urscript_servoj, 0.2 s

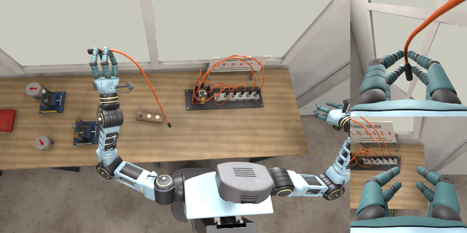R joints -27 65 76 115 84 -96 91, 380 -519 402, 70 0 -71, 0 -100 0, 32, tips 18 -24 131, 19 24 131, -19 24 131, -19 -24 131. L joints 46 61 7 115 35 -39 41, 505 406 716, 86 1 51, 50 -19 -85, 3, tips 18 4 131, 19 -16 131, -19 -14 131, -19 12 130. Torso joints 770. Base. Camera 79 209 1306, 31 -4 -95, -6 -100 2
servoj([-0.4708, 1.1376, 1.3304, 2.0147, 1.4746, -1.6795, 1.5882]) # right
rq_move(181) # right
set_thumb([0.018, -0.024, 0.131]) # right
set_index([0.019, 0.024, 0.131]) # right
set_middle([-0.019, 0.024, 0.131]) # right
set_ring([-0.019, -0.024, 0.131]) # right
servoj([0.8114, 1.0679, 0.1254, 2.0033, 0.6088, -0.6789, 0.7196]) # left
rq_move(247) # left
set_thumb([0.018, 0.004, 0.131]) # left
set_index([0.019, -0.016, 0.131]) # left
set_middle([-0.019, -0.014, 0.131]) # left
set_ring([-0.019, 0.012, 0.130]) # left
set_torso([0.770])
set_base([0.000, 0.000, 0.0000])

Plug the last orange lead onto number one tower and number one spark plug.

servoj([-0.4716, 1.1408, 1.3270, 2.0136, 1.4739, -1.6765, 1.5904]) # right
servoj([0.8134, 1.0660, 0.1216, 1.9986, 0.6075, -0.6766, 0.7194]) # left
rq_move(255) # left
set_thumb([0.019, -0.030, 0.102]) # left
set_index([0.019, 0.034, 0.086]) # left
set_middle([-0.019, 0.034, 0.088]) # left
set_ring([-0.019, -0.034, 0.087]) # left
set_base([0.000, 0.000, -0.0006])
